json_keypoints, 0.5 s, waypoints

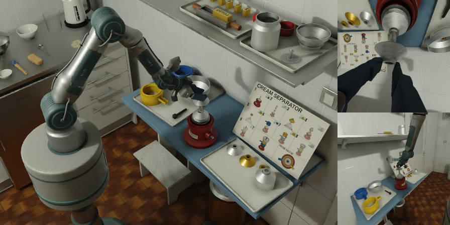R 689 -28 288, 79 -4 -61, 14 98 11, 29. Base. Camera -69 -1250 1449, 32 67 -67, 89 -46 -4
{"arm": {"points": [594.1, -23.5, 361.0, 685.5, -52.3, 284.8, 692.3, -4.5, 290.4]}, "base": [0.0, 0.0, 0.000]}

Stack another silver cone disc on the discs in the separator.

{"arm": {"points": [592.7, -23.2, 325.9, 685.2, -47.9, 250.7, 690.9, -7.6, 255.6]}, "base": [0.1, -0.1, 0.000]}
